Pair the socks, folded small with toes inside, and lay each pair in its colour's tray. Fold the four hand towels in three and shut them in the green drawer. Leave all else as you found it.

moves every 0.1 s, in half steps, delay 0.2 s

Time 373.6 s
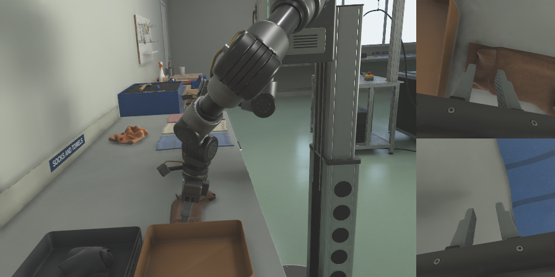C516 R474603639458591499497500600033e555569607 L476619463474597501497498600032e516514415

L500512498502500502500
L502510498
L502510498502502500500
L502512498
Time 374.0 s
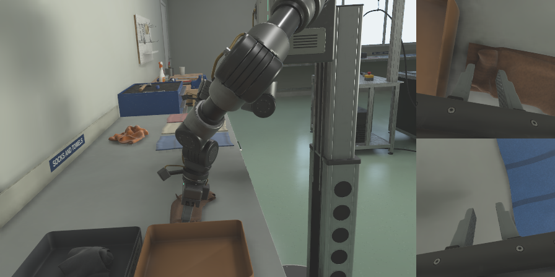C516 R474603639458591499497500600033e555569607 L476622463474596502497497600035e517515415

L500510498
hold
hold
hold
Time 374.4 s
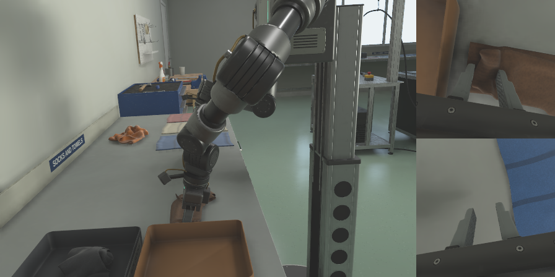C516 R474603639458591499497500600033e555569607 L477624462474597503498496600035e518516416

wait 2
L500502500
L500504500
L500504502
L498504502
L498504500
L498504500
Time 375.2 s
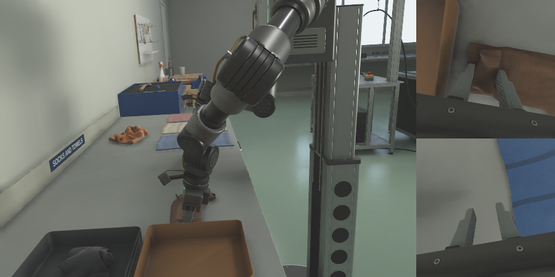C516 R474603639458591499497500600033e555569607 L476624462474597503498496600035e518516416

L500504500
L500504500
hold
L500504500502500500492
L500504504
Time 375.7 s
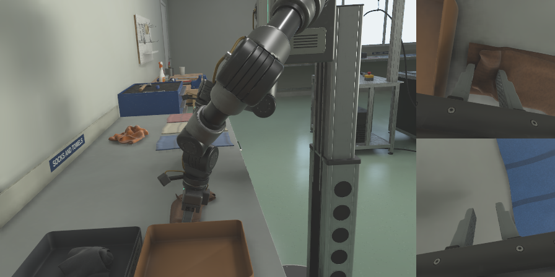C516 R474603639458591499497500600033e555569607 L476625462474597503498497600035e517517416

L500504508500500500490
L500504512500500500490
L500504512500500500490
L500504512500500500491
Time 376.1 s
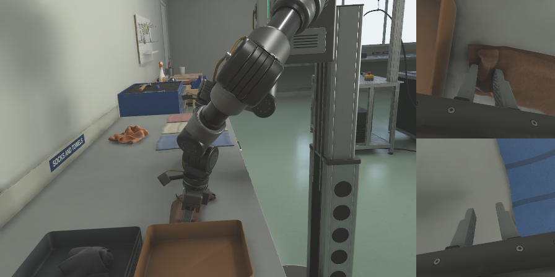C516 R474603639458591499497500600033e555569607 L476625463474596503498496600019e517517416

L500504514500500500492
L502504510
hold
hold
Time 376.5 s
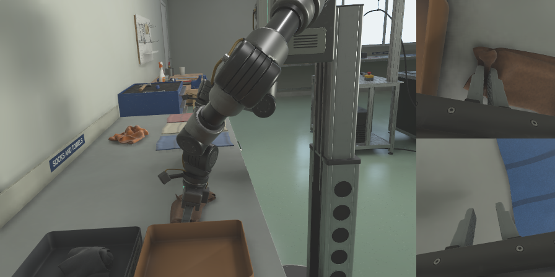C516 R474603639458591499497500600033e555569607 L476625466473596503498496600008e516518417

hold
L500488510500502500500
L500476522500504498500
L500466530498504498500
L500466530498504500500
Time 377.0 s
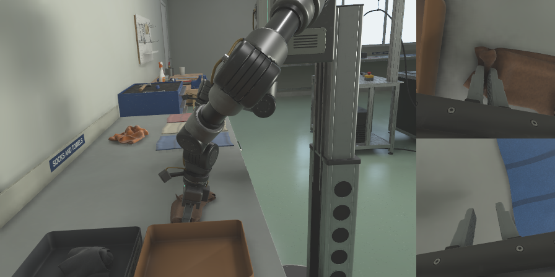C516 R474603639458591499497500600033e555569607 L476623467474596503499496600008e516518418

L500466530498504500500
L502468528498504500500
L500468528498504500500
L500472530498504498500
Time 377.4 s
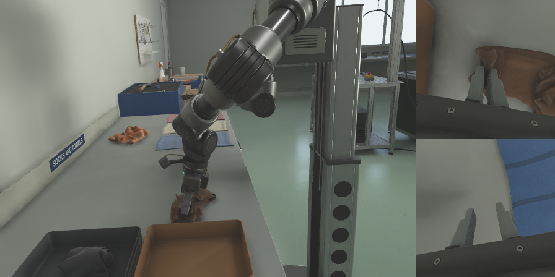C516 R474603639458591499497500600033e555569607 L476616473474597503502498600008e513516419

L500472532496504498500
L500472532494504500500
L500472534494504500500e462494530
L500472534494504500500e460494534
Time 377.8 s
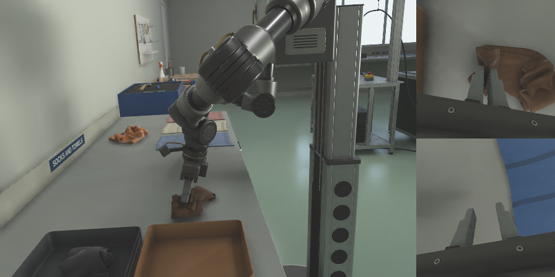C516 R474603639458591499497500600033e555569607 L476610479475597501504500600008e509515422

L500474536494504500500e460498538
L500476536494504500500e460498542
L500478536494504500500e458498544
L500482536494504500500e460498546
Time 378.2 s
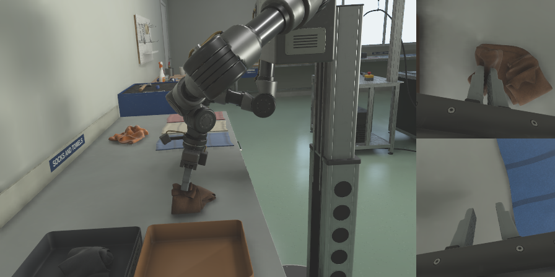C516 R474603639458591499497500600033e555569607 L476605486474597499507503600008e501515428

L502488536494504500500e462500550
L502492534494504500500e460492554
L504498532492504500500e456488558
L506504532492506502500e456486562
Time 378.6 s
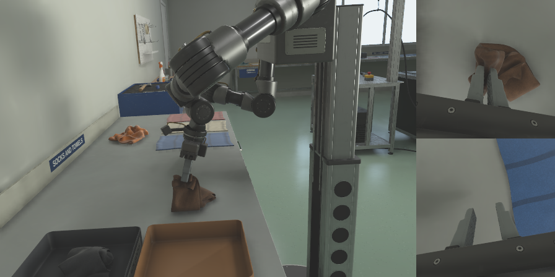C516 R474603639458591499497500600033e555569607 L476601494474596496510507599008e493514437

L508510532492506502500e458488566
L510514532492504500500e464494566
L510516532492504500500e476508562
L512520530492506500500e496532550
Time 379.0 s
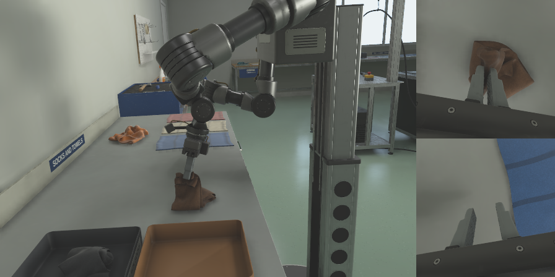C516 R474603639458591499497500600033e555569607 L477603500472596492514513598007e485512449

L514522528494506502500e514554536
L512524528494506502500e518556534
L510526528494504502500e512544538
L508526528494504502500e504528544
